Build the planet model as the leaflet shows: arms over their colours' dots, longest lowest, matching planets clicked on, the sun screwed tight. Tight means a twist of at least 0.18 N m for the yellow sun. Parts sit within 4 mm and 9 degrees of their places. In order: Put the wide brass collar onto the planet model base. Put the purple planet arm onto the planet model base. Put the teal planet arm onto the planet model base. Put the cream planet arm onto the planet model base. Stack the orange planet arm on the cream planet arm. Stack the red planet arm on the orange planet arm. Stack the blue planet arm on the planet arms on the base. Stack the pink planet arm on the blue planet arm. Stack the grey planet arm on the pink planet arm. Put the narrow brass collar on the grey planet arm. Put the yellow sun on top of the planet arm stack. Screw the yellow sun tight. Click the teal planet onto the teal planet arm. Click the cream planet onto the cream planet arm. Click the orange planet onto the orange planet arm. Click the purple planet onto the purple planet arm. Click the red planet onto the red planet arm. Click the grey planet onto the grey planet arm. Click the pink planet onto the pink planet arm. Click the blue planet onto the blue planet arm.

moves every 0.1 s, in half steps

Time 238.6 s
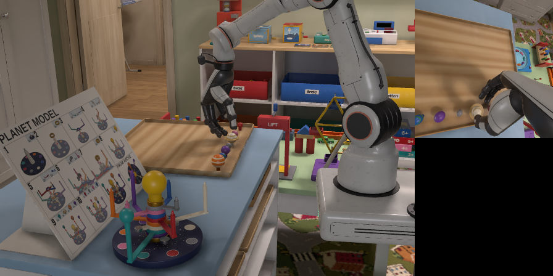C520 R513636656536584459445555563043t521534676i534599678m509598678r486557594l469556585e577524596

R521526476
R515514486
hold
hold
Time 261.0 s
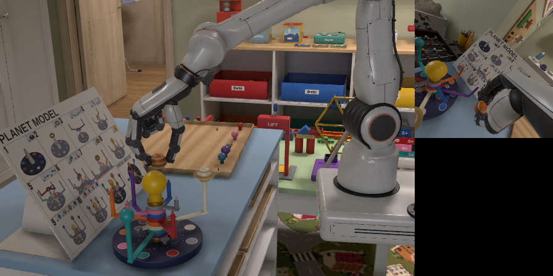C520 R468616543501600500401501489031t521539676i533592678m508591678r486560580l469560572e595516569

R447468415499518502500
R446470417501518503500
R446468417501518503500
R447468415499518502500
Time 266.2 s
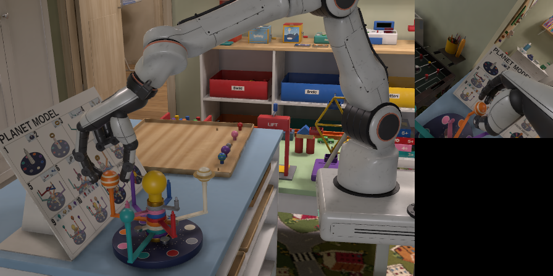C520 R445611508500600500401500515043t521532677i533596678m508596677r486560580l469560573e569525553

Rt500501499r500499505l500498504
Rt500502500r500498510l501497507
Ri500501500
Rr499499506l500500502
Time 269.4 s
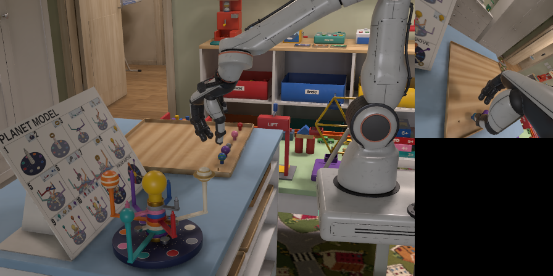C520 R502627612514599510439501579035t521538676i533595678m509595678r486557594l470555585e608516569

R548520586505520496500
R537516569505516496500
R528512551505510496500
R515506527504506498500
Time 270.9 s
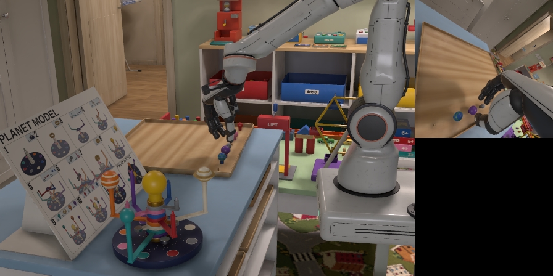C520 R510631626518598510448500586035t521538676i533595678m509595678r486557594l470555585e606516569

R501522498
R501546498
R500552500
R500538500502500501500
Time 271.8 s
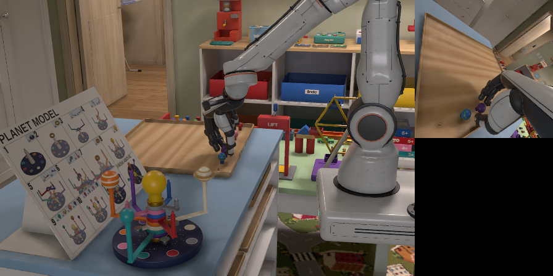C520 R510641625518598511448500586035t521538676i533595678m509595678r486557594l470555585e600516571

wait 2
Rt500503501i500495500m500495500
hold
Rt500504500i500495500m500495500
Rt500506500i500495500m500495500
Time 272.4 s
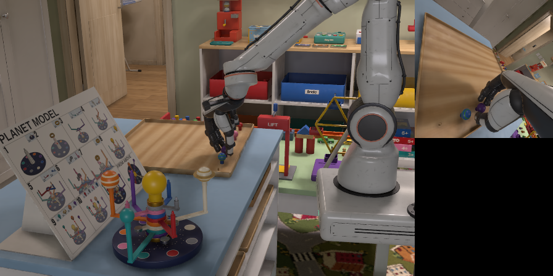C520 R510641625518598511448500586026t521542677i533589678m509589678r486557594l470555585e600516571

Ri500495500m500495500
Rt500505500i500494500m500495500
Rt500502500i500499500m500499500
Rt500508498i500497499m500497499r500500499l500500499
Rt501514496i499495498m500495497r500500496l500500496
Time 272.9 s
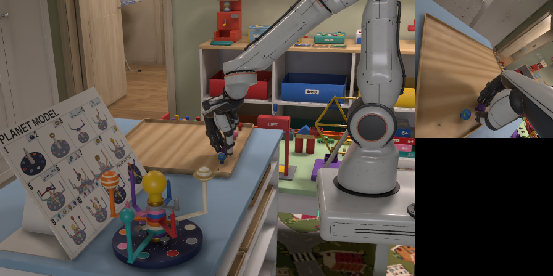C520 R510641625518598511448500586021t521544677i534586678m509587679r486557594l470555584e600516571

Rt501517494i499493497m499493496l501500496
R500492500t501516495r500500496l501501496
R500480500t501516496i499492498m499491497r500500496l501501496
R497466498500498500500r500500496
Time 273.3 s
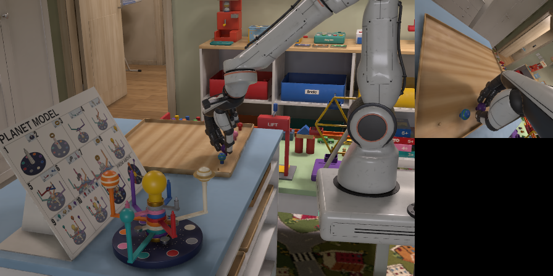C520 R510640625518598511448500586019t521546676i534585678m508586678r486557589l470556580e601516570

R494454491r500501496l500501497
R483454471500494500500r500501496l500501497
R468468441498488499500
R453476419498484499500r499501496l500501497
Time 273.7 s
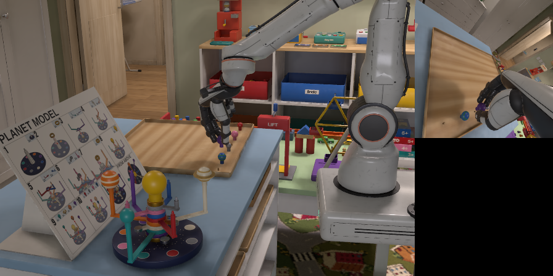C520 R506631619517598512444500583018t521546677i534585678m508586678r486558583l470557575e606516569

R448480413498482499500
R448480410498480499500
R447478408498480499500r500502499l500501499
R447478408497480501500
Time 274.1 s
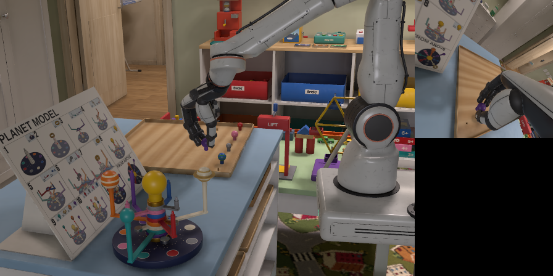C520 R494626599516598515433499574018t521546677i534584678m508586678r486559580l469559573e602516570

R448480410497480501500
R446478409497480501500i498492497r499502499
R444478408497480501500
R446478409497480501500
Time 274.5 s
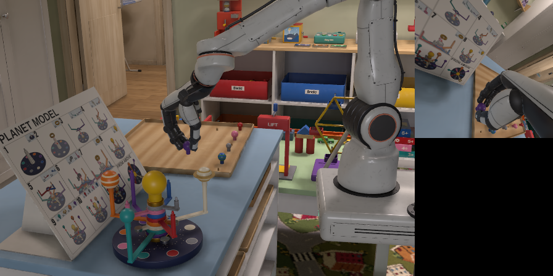C520 R482621580513598518423499563018t521545677i534584678m508586678r485561580l469559572e595516569

R448478410497480501500
R448476410497480501500
R446476409497480501500
R448478410497480501500
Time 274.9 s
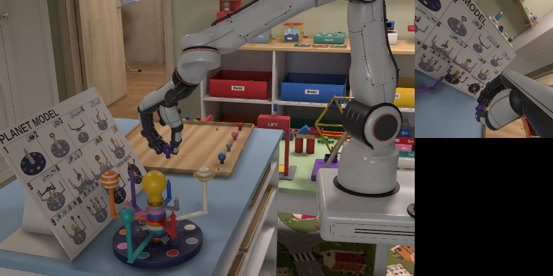C520 R470616560511597519414500551018t521545677i534584678m508586678r485561580l469559572e586518565

R446478409496480502500
R448478410496480502500
R448478413497480501500
R456480426497484501500
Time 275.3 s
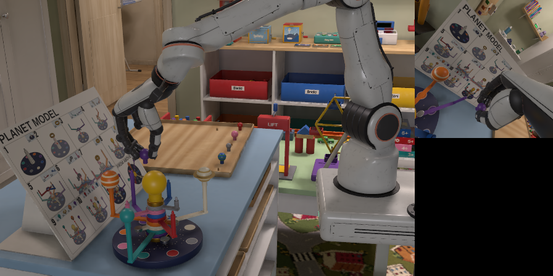C520 R458611541509598520408500538018t521545677i534584678m508586678r485561580l469559572e577521559

R466484443496488502500
R478488465498492503500
R492494487499496502500
hold
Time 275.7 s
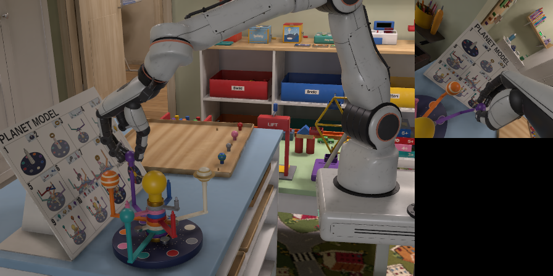C520 R453609532507598520405500532018t521545677i534584678m508586678r485561580l469559572e572523556

hold
hold
hold
hold
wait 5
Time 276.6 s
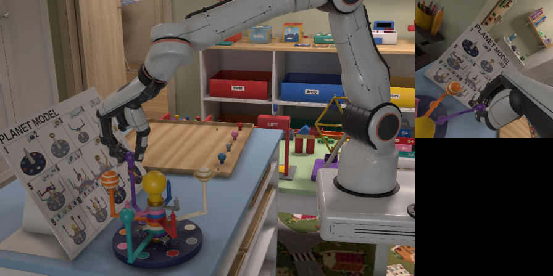C520 R453609532507598520405500532018t521545677i534584678m508586678r485561580l469559572e573522556

R502506504
R502514504
R503514502
R502510501
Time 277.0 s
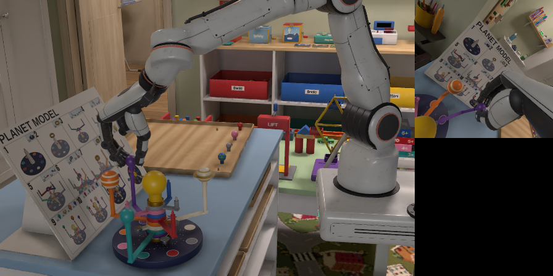C520 R453612532507598520405500532018t521545677i534584678m508586678r485561580l469559572e572523556

R502508501
R503508502
R503504502
hold
hold
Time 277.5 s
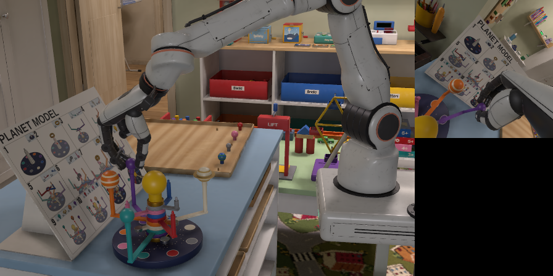C520 R453613532507598520405500532018t521545677i534584678m508586678r485561580l469559572e572523556

R501506503
R501514503
R503520502
R503524502
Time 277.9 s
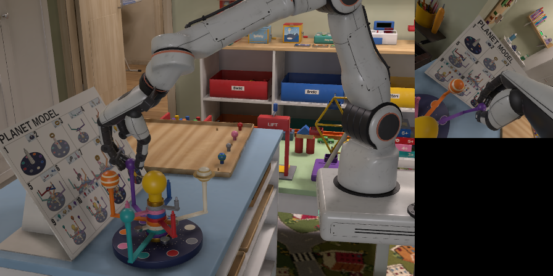C520 R453613532506598520405500532018t521545677i534584678m508586678r485561580l469559572e572523555

hold
hold
R504512505
R504504505
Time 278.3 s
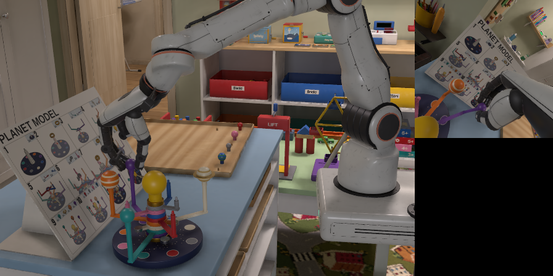C520 R453614532506598520405500532018t521545677i534584678m508586678r485561580l469559572e572523555

R502498504
R502494504
R502494504
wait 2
Rt500509498i499496499m500496499
Rt499500500i500499500m500500501
Rt500499500i500501500m500501500
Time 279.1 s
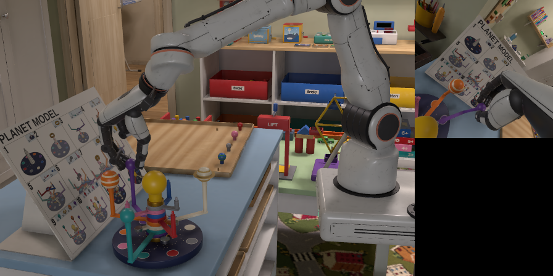C520 R453613532507598520405500532019t521545677i534585678m508586678r485561580l469559572e572523555

Rt500499500i500502500m500502500
R503496502t500498499m500502499
Rt500498500i500503500m500503500
Rt500496500i500506500m500505500r500497504l501498503
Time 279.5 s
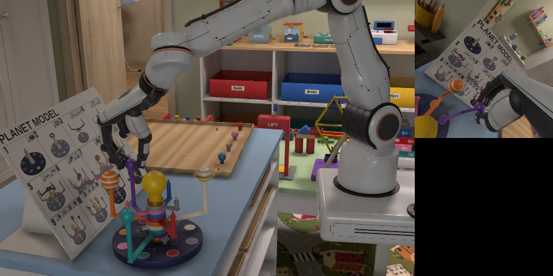C520 R453613532507598520405500532026t521541677i534588678m508590678r485561580l469559572e572523556

Rt500498500r501496505l500498504
Rr500497509l501497508
Rr500499507l501499505
R502490501r500499505
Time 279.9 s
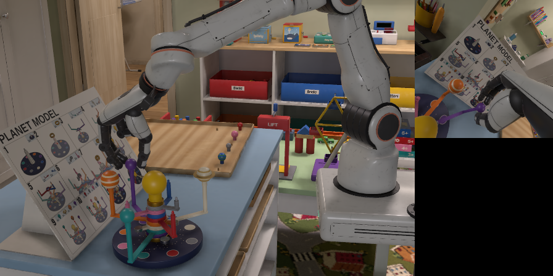C520 R453613532507598520405500532031t521540677i534593678m508593678r486557589l469556580e572523556

R502478501r500500503l501500502
R504466508r500500503l500500502
R509458516499504502500r500500503l500500502
R519468540497510501500r500500502l500500502
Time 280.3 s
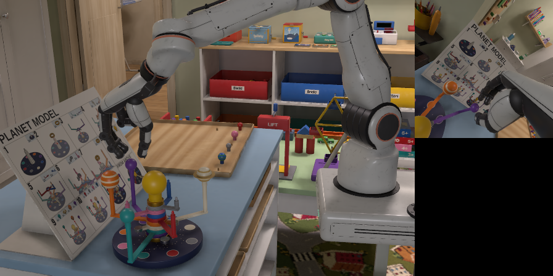C520 R454606534506598519406499534031t521540677i534593678m508593678r486557593l469556582e574522557

R532490570497516501500
R540510593497522501500l501499502
R544516598497524501500
R544516598497526501500
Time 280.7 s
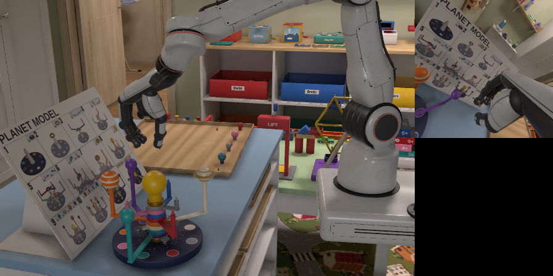C520 R461607551508598515412500547031t521540677i534593678m508593678r486557594l470555584e582519563

R546514599499526502500
R546514602499526502500
R546514602499526502500
R546516602499524502500
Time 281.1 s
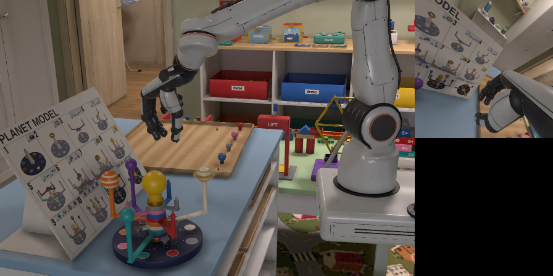C520 R471611573509599511423500563031t521540677i534593678m508593678r486557594l470555585e591517568

R546516602500524500500
R546516602500526500500
R546516602501526503500
R547516601501526503500
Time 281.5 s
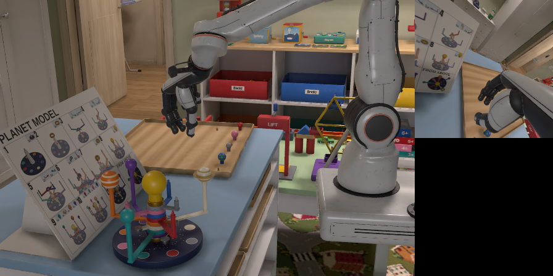C520 R483615597509599506438501578031t521540677i534593678m508593678r486557594l470555585e598516570

R547516601502526501500
R545516601502526501500
R545516601501524503500
R546516599501524503500
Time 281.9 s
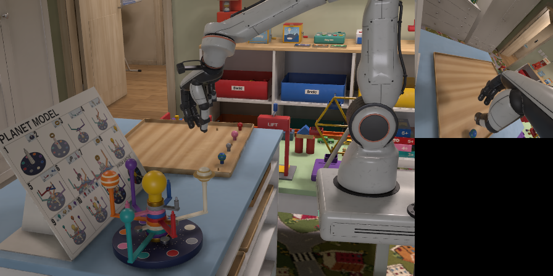C520 R493619619508600503453501588031t521540677i534593678m508593678r486557594l470555585e601516570

R546514602502526504500
R546516599503526502500
R546518602502526501500
R546516602503526502500
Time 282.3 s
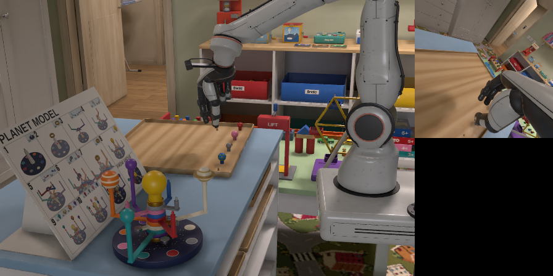C520 R501622638506600500469502595031t521540677i534593678m508593678r486557594l470555585e599516571

R547516601503526502500
R546516599502526504500
R547516601502526504500
R547516601503526502500
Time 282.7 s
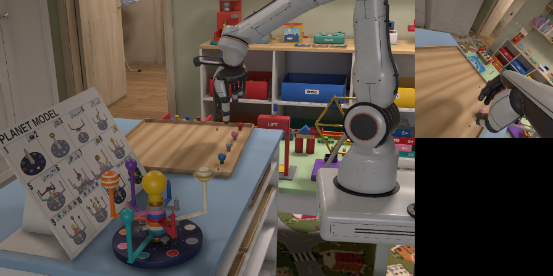C520 R513627662503600498490502600031t521540677i534593678m508593678r486557594l470555585e595517575

R547516601503526502500
R544516598503524502500
R545516597505524503500
R540514583506522502500
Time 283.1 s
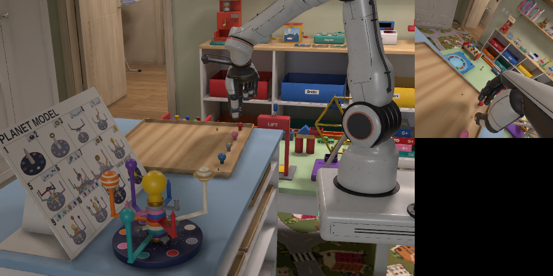C520 R522630683500600498509502600031t521540677i534593678m508593678r486557594l470555585e589518584

R531510565504518501500
R519506542504510501500
R508502517503504499500
R501498503
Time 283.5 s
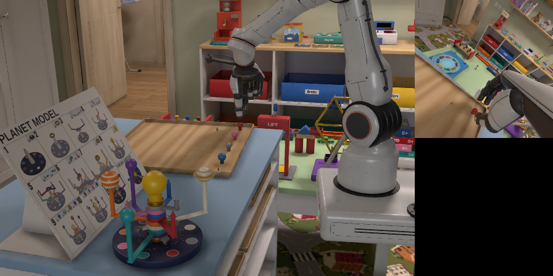C520 R526632690500600499515501599031t521540677i534593678m508593678r486557594l470555585e586520589

hold
hold
hold
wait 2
R499500497
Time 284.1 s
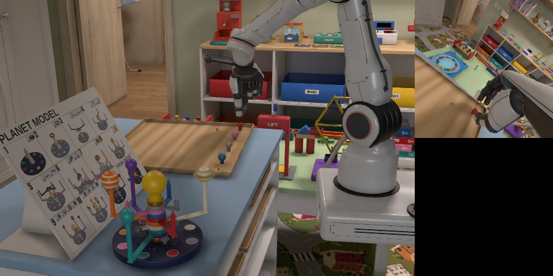C520 R526632690500600499515501599031t521540677i534593678m508593678r486557594l470555585e586520589

hold
hold
hold
R501522498
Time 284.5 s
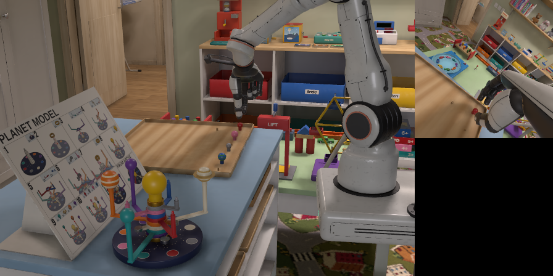C520 R525632690500600500515500599031t521540677i534593678m508593678r486557594l470555585e586520589

R501546498
R499552497
R499538497
R501520498
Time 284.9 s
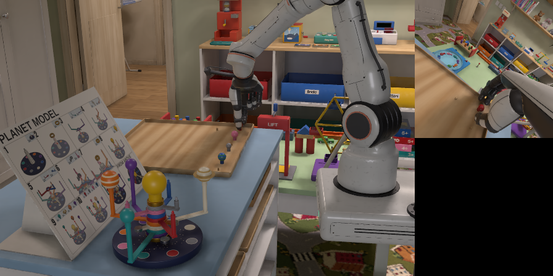C520 R525641690500600499515501599031t521540677i534593678m508593678r486557594l470555585e583521592

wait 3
R501498498
hold
hold
Rt500506500i500494500m501494500
hold
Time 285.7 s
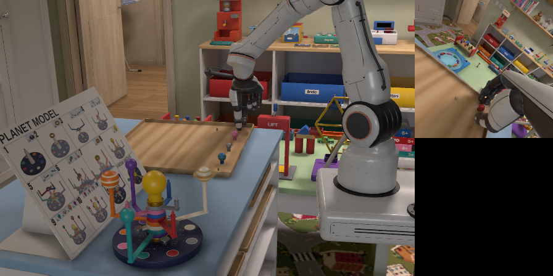C520 R525642690500600499515501599029t521541677i534591678m509592678r486557594l470555585e582521592

Rt500506500i500494500m500494500
Rt500505500i500494500m500494500
Rt500505500i500494500m500494500
Rt500505500i499494500m500494500
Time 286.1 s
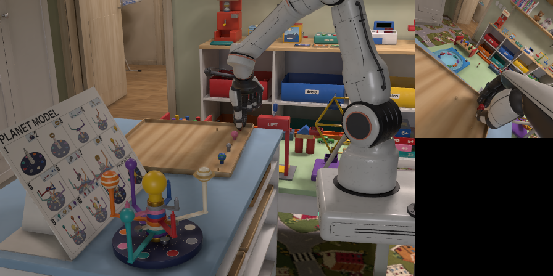C520 R525642690500600499515501599014t522548677i534583678m509584679r486557594l470555585e582521592

Rt500500499i499494500m500499499
Rt500500499
Rt500509498i500497499m500495498r500500499l500500499
Rt501515497i499497498m500493498r500500496l501500496
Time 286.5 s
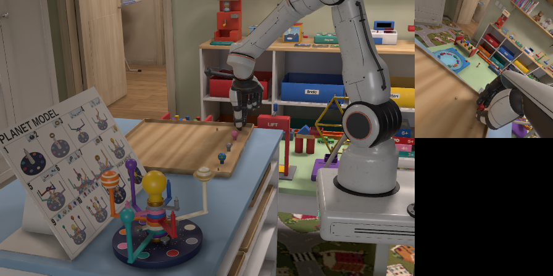C520 R525642690500600499515501599012t521548677i534579679m509582678r486557594l470555584e582521592

R501492498i499496498m499493498l501501496
R501478498t501513496i499495498m499493497r500500496l501501496
R499464494r500500496l501501496
R497454486r500500496
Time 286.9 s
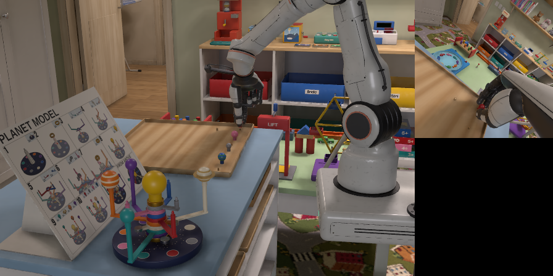C520 R525638690500600500515500599010t522550677i534580678m509582679r486557588l470556579e584520591

R493456461500496500500r500501496l500501497
R486468429500492500500m500492497r500501496l500501497
R481478404500490500500t501514496i498494498r500501496l500501497
R478480395498490499500t501516495i498493497m500491496r500501497l500501497
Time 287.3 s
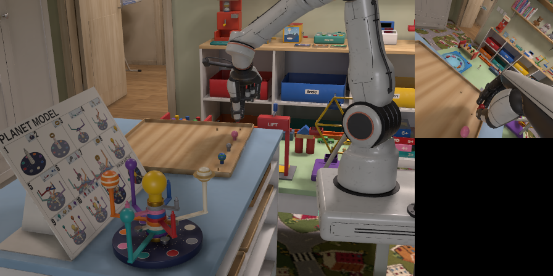C520 R522631676500600501510499599010t522550677i534579678m509582679r486557583l470558575e591517581

R479482393497490501500m499490496r499501497
R477482392496490499500r499502498l500501498
R478482390496490499500l500501499
R477482392496488499500
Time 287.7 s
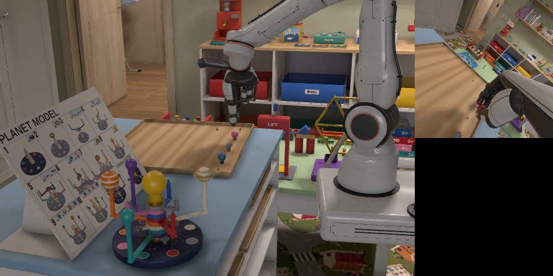C520 R517627653500600501504499600009t522550677i534579678m508582679r486559580l469559572e600516571

R477482392496488499500m500491496r500502499
R477482392496490499500
R478484395493490500500
R477482392493488500500
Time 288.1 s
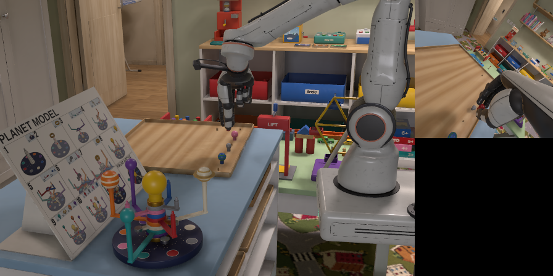C520 R512623629500600501496499600009t522550677i534579678m509582679r486561579l469559572e609516568

R477482392494488498500
R477482392494490498500
R476484394496490499500
R478484395496488499500
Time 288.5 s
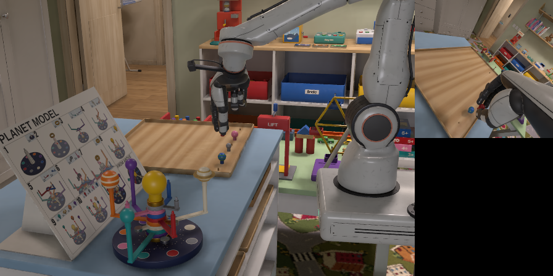C520 R507619606500600500488500599009t522550677i534579678m509582679r486561579l469559572e612517570

R477482392494488498500
R476482394494490498500
R477482392494490498500
R477482392494488498500
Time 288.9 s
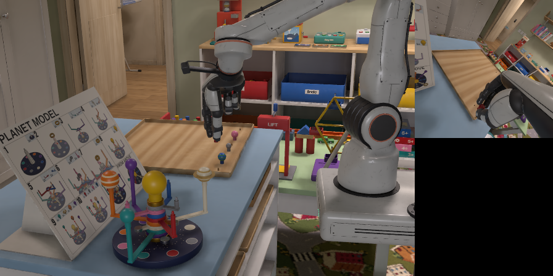C520 R502615582500600500480501598009t522550677i534579678m509582679r486561579l469559572e609516571

R476482394496488499500
R476482394496488499500
R476482394496490499500
R476482394494490498500
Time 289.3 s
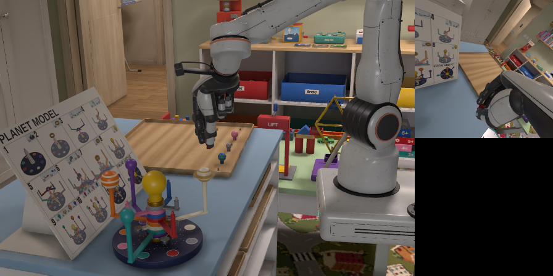C520 R497610559501600499473501596009t522550677i534579678m509582679r486561579l469559572e601516569

R478484395494488498500
R476482394496488499500
R476482394496490499500
R478482395496490499500
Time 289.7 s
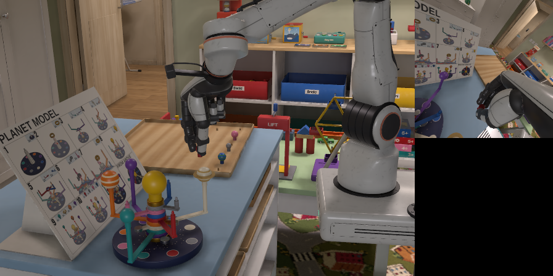C520 R492607536502600498465502594009t522550677i534579678m509582679r486561579l469559572e591517562

R478482395496488499500
R477482396496488499500
R475482395496488502500
R476482394496490502500
